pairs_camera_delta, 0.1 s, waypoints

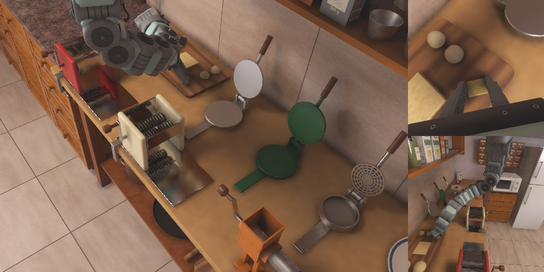R -76 -243 1600, 42 61 67, 1 74 -68, 39. Base. Camera 1065, 5 -67 -74

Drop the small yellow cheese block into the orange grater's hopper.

position x=+10 y=-9 z=-15 rotation rx=+0.2 ry=-0.1 rz=+0.0 grip=-4
